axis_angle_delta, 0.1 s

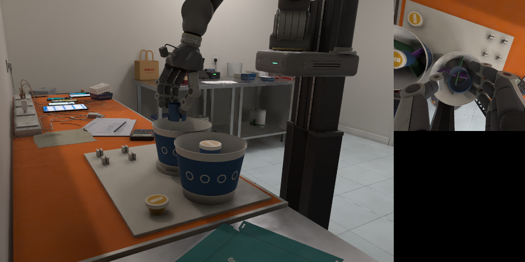R 547 191 221, 23 1 -97, 42 -90 9, 48, tips 0 -35 175, 30 29 177, 0 37 178, -30 32 178. Base. Camera 759 1104 398, -28 -92 -27, -96 29 3

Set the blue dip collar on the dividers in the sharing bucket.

position: -1.8 -1.0 -0.1; rotation: -0.08 0.18 0.98 1.1; gripper: 3.4; thumb: 0.0 0.7 -0.2; index: 0.0 0.0 0.0; middle: 0.0 -0.9 -0.2; ring: 0.0 -0.2 -0.1
base: 0.0 0.0 0.0
